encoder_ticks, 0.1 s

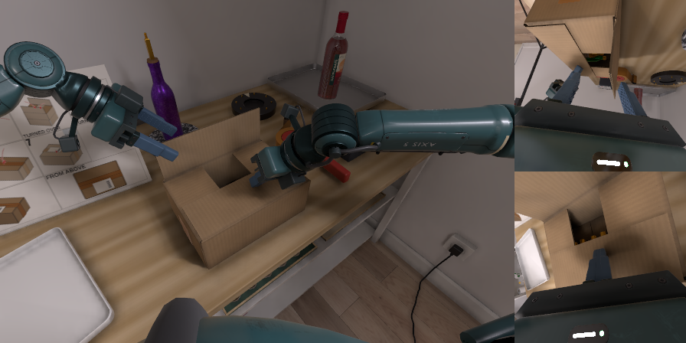R joints 84 56 -94 123 -114 50 61, 458 -114 860, 42 45 -79, 31 -89 -34, 0. L joints 85 36 -79 85 116 -65 -47, 524 40 944, 0 -70 -72, 100 0 0, 70. Torso joints 303. Base. Head -15 44. Camera 108 -21 1235, 70 -19 -69, -26 -97 0
3003,2683,980,3444,753,2615,2738,0,3012,2456,1144,3013,3368,1314,1512,70,303,0,0,2048,1877,2548

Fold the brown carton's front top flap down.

2997,2679,976,3437,748,2612,2738,0,2985,2464,1131,3035,3353,1348,1515,70,303,0,0,2048,1877,2548
